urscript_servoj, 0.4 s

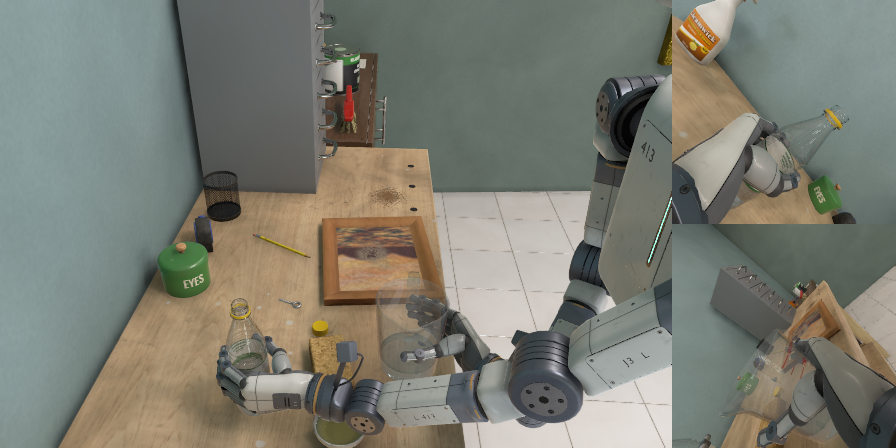R joints -5 -2 -52 71 -92 -101 -160, 360 -107 89, 98 -19 0, -19 -98 1, 96, tips 15 -24 116, 21 111 121, 4 106 125, -13 106 122, -28 103 103. L joints 34 -9 -17 25 7 30 86, 630 -22 108, 61 -79 0, -79 -61 1, 36, tips 16 -16 124, 21 -68 125, 4 -66 125, -13 -70 121, -27 -86 109. Torso joints 730. Camera 442 612 755, 5 -84 -54, -100 -5 -1
servoj([-0.0825, -0.0315, -0.9102, 1.2418, -1.5979, -1.7616, -2.7857]) # right
rq_move(0) # right
set_thumb([0.015, -0.024, 0.116]) # right
set_index([0.021, 0.111, 0.121]) # right
set_middle([0.004, 0.106, 0.125]) # right
set_ring([-0.013, 0.106, 0.122]) # right
set_little([-0.028, 0.103, 0.103]) # right
servoj([0.5892, -0.1645, -0.2946, 0.4402, 0.1293, 0.5202, 1.4999]) # left
rq_move(159) # left
set_thumb([0.016, -0.016, 0.124]) # left
set_index([0.021, -0.068, 0.125]) # left
set_middle([0.004, -0.066, 0.125]) # left
set_ring([-0.013, -0.070, 0.121]) # left
set_little([-0.027, -0.086, 0.109]) # left
set_torso([0.730])

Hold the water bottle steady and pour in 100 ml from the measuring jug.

servoj([-0.0831, -0.0303, -0.9099, 1.2435, -1.5970, -1.7611, -2.7854]) # right
set_thumb([0.014, -0.013, 0.120]) # right
set_index([0.021, 0.100, 0.124]) # right
set_middle([0.004, 0.098, 0.126]) # right
set_ring([-0.012, 0.101, 0.123]) # right
set_little([-0.029, 0.106, 0.101]) # right
servoj([0.5911, -0.1646, -0.2952, 0.4354, 0.1292, 0.5227, 1.5014]) # left
rq_move(198) # left
set_thumb([0.015, -0.038, 0.120]) # left
set_index([0.020, -0.057, 0.122]) # left
set_middle([0.004, -0.058, 0.122]) # left
set_ring([-0.012, -0.066, 0.121]) # left
set_little([-0.028, -0.085, 0.109]) # left
